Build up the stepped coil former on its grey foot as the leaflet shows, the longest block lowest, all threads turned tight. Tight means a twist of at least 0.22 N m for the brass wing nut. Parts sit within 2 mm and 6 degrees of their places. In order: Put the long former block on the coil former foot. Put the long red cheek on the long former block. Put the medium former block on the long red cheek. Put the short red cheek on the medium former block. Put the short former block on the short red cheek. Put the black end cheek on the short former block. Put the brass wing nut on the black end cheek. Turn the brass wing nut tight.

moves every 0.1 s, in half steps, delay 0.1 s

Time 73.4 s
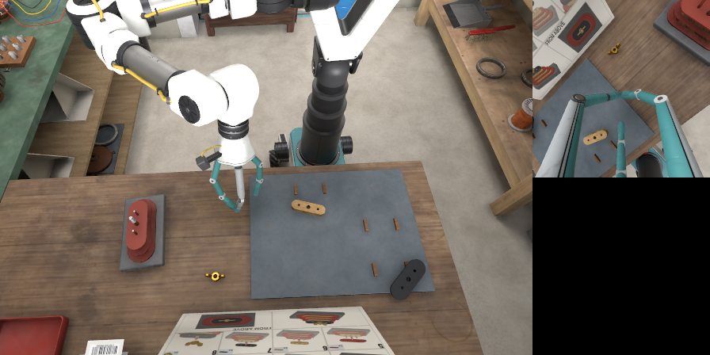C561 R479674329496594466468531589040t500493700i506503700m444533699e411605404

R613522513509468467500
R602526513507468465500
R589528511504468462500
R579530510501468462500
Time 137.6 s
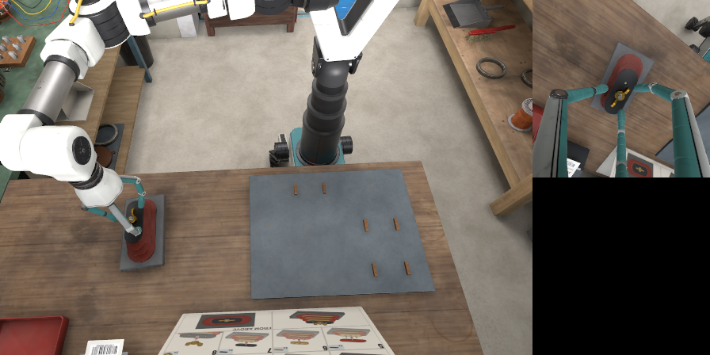C561 R413679324500600501599500516058t500465699i531517699m470518699e408608413

R501496501499372501500
R501496501500372500500
R500498503500370500500
R501498501500370500500
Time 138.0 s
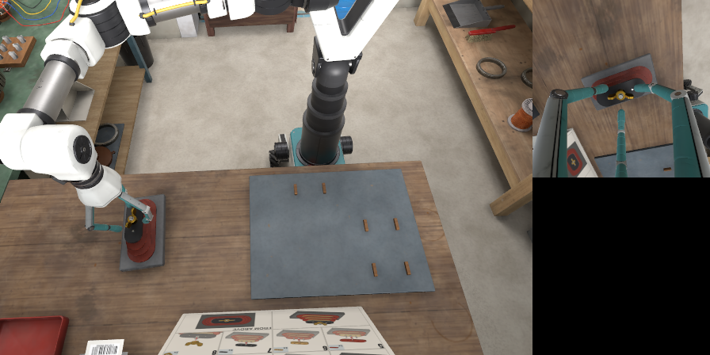C561 R412679324499600500560500580058t500465699i531517699m470518699e407609414

R501496501499372499500
R503496503500372500500
R501496501500372500500
R501498501500370500500
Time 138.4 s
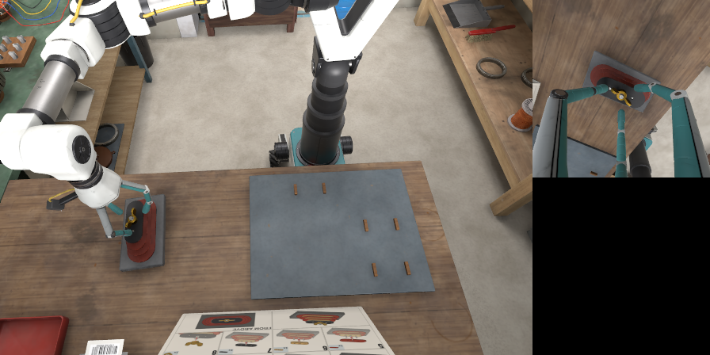C561 R412679324500600500487500599058t500465699i531517699m470518699e407609414

R501496501499370499500
R503496503499370499500e499496499
R503496503500372500500
R501496501499372501500
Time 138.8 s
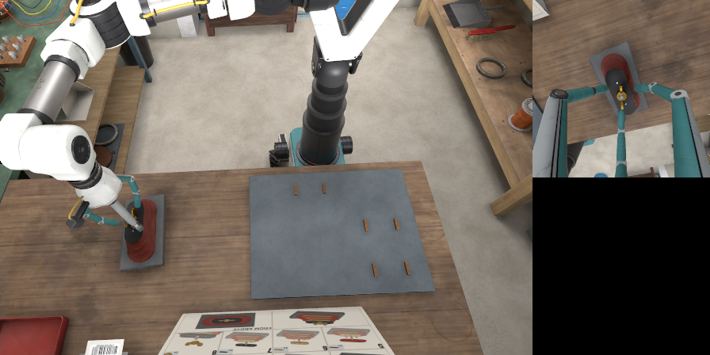C561 R412679324500600500421500561058t500465699i531517699m470518699e407609414

R503498500500372500500
R501498501500370500500
R503496503500370500500
R503496503500370500500
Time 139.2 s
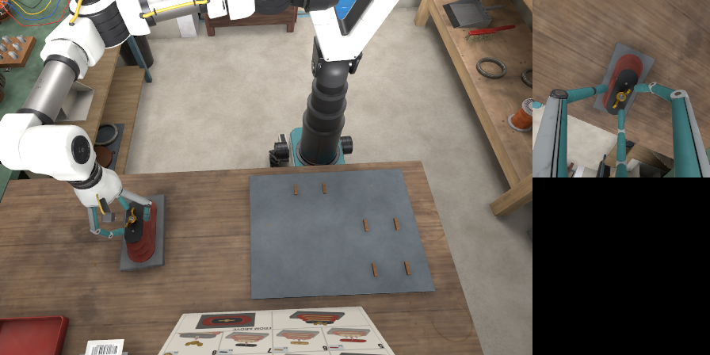C561 R412679324500600500401500489058t500465699i531517699m470518699e407609414

R503496503500372500500
R504496501500394500500
R504498501500436500500
hold
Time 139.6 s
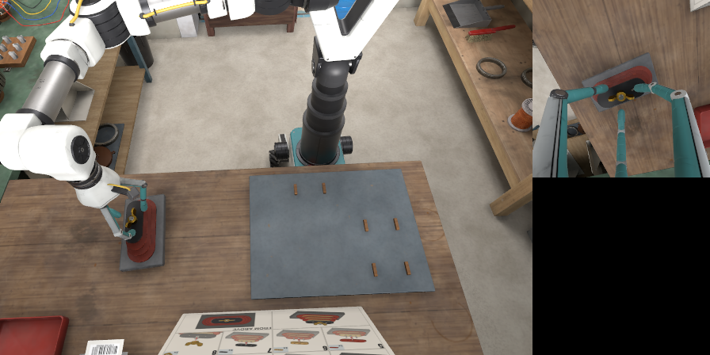C561 R412679324500600500434500425058t500465699i531517699m470518699e407609414

hold
hold
hold
Rt500505500i495498500m505497500
R501496501500504500500t500511500i490495500m509494500
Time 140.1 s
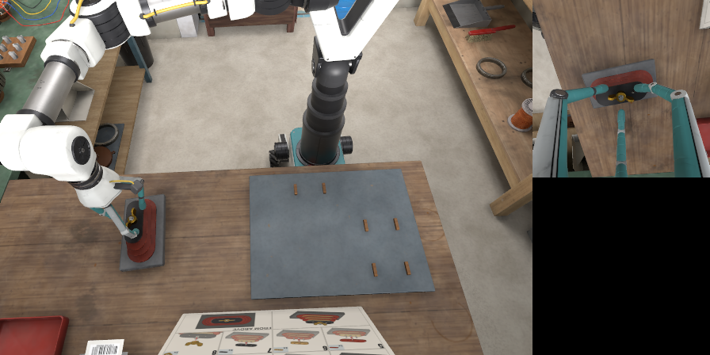C561 R412679324500600500443500418057t500465699i530517699m470517699e408609413

Rt500511500i490494500m510494500
R503496503500506500500t500504500i495497499m506497499
R503496503500508500500t500516495i479488492m521488492
R503496503500510500500t500501500i499499500m501499500
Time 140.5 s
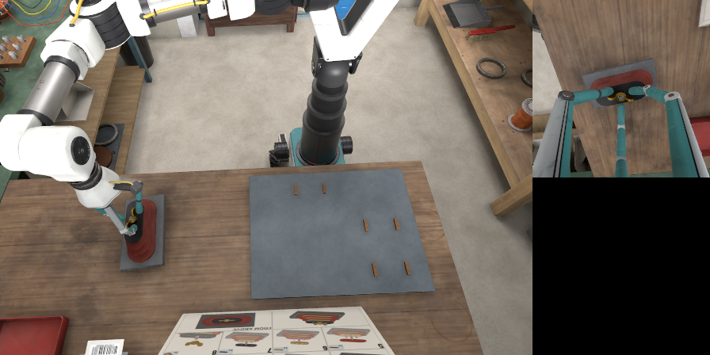C561 R412679324500600500441500419032t500476699i519511699m482511699e408609413

R501496501500516500500t500513496i485491495m515491495
R503498503500520500500t500494503i509506504m491505504
R503498503500532500500i508505503m492505503
R503498503500544500500t500491503i511508504m490506503
